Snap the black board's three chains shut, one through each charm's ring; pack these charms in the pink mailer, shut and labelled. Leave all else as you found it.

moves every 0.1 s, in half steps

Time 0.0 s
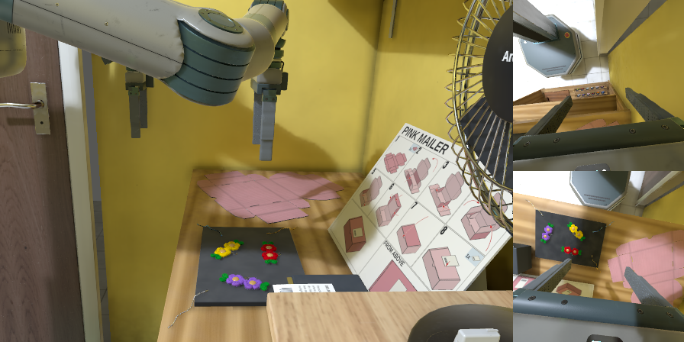C518 R505561464500600500489500599128e483510383 L416572545500600500488500599128e472503483

R498498499 L498498499
B500502495
B501506481
B503511463
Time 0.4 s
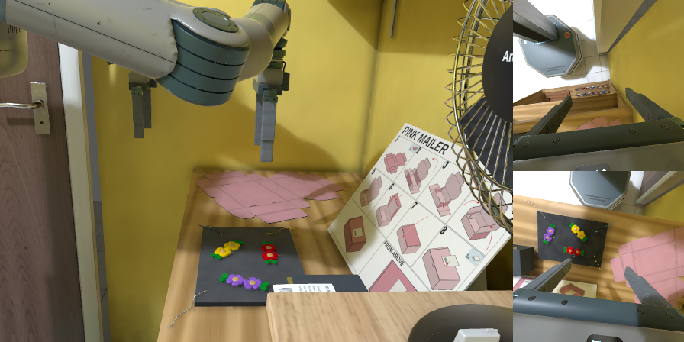C518 R506561460500600500492500600128e482510381 L421572544500600500492500600128e474503481

B504516448
B505518440
B505518439
B504517445
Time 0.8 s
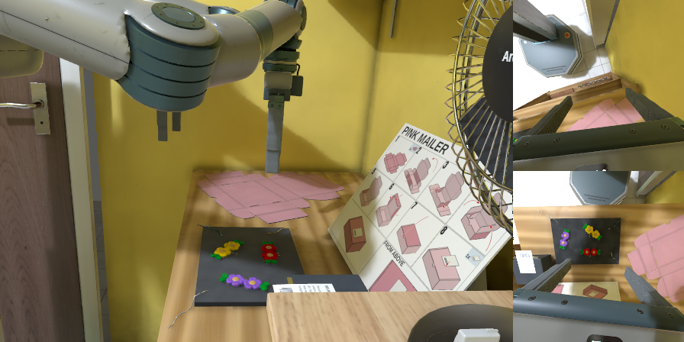C518 R511562441500600500510500600128e474510369 L442572540500600500510500600128e482503468

B503513456
B502508472
hold
hold
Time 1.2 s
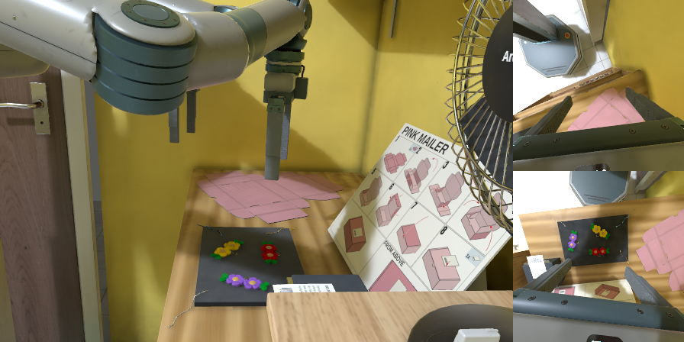C518 R512561434500600500517500599128e469510362 L450572537500600500517500599128e486503461

hold
R497498498
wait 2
R498500499 L498500499
R498512499e501514503 L498512499e499512495
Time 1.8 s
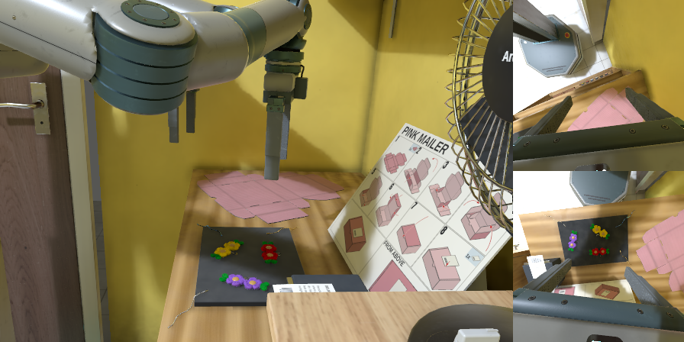C518 R512562434500600500517500599128e469510362 L450572537500600500517500599128e486503461

R498528499e501532503 L497528498e499530495
R497548498e499550502 L497548498e499548495
R498560499e499558502 L498560499e497560493
R498566499e499560502 L498566499e495564492
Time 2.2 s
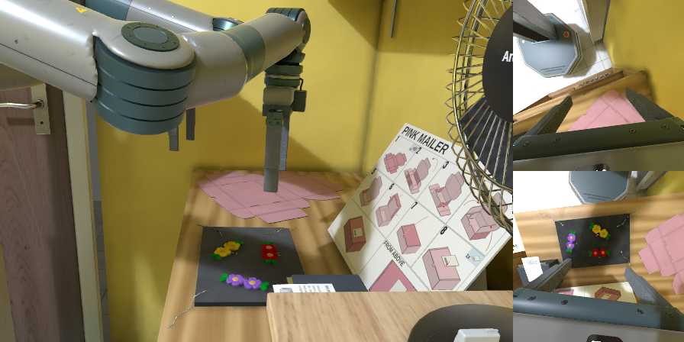C518 R512567434500600500517500599128e469517362 L449578537500600500516500599128e486510461

R498562499e499558502 L498562499e497560493
R496556500e499556502 L498554499e499554495
R496544500e502550501 L497544501e502546497
R496528500e502538501 L497528501e502532497
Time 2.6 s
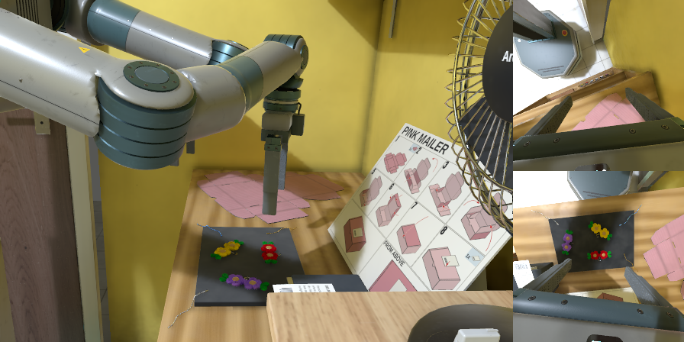C518 R512578434500600500517500599128e469527362 L449589537500600500517500599128e486519461

hold
R498500499
hold
hold
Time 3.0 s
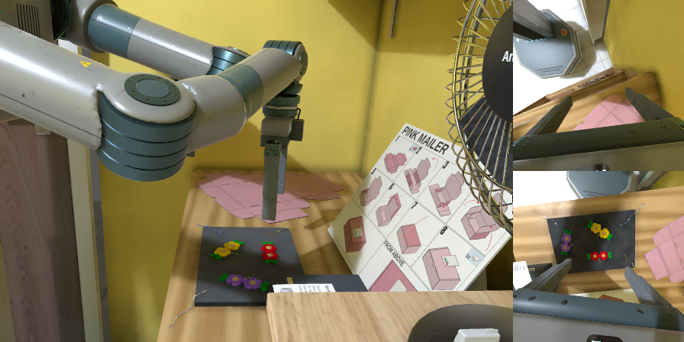C518 R512580434500600500517500599128e469529362 L449591537500600500516500599128e486521461

hold
R488518462500504500460e495494457
R477534425500508500460e483502420
R470548395500512500460
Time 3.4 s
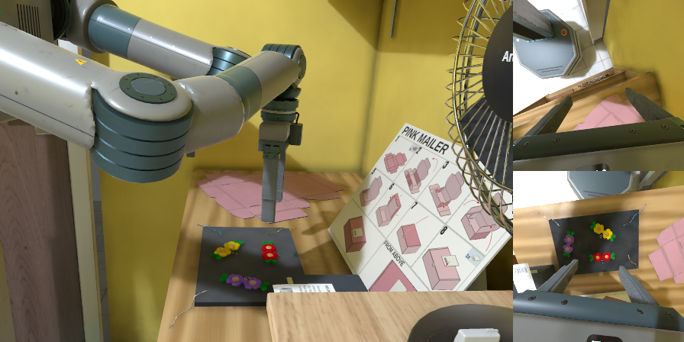C518 R511583429500600499518501598088e468529357 L449592537500600500517500599128e486522461

R467550389502514501460 L498496496
R465552388502514501500
R468550394500514500500
R477534425
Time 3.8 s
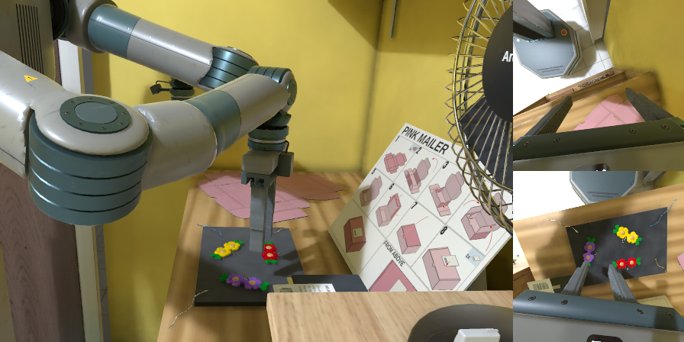C518 R505592411500600500526500597048e460533339 L449591536500600500516500599128e486522461

R487518459
hold
R497500498
R497498501
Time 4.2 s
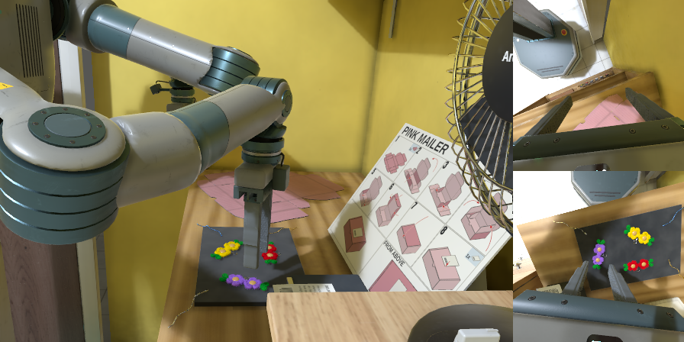C518 R504594406500600500528500596048e458535335 L449591537500600500516500599128e486522461

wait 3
R497496501
hold
hold
R497498498
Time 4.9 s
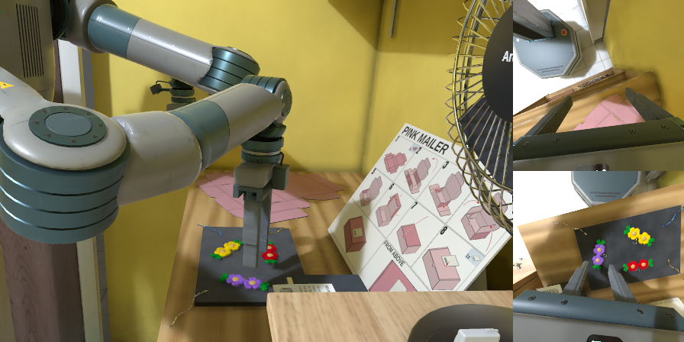C518 R504594406500600500528500596048e458534335 L449591537500600500517500599128e486522461

hold
R498498499
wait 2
L497494501501498503500
L493486503500494504500e500498493
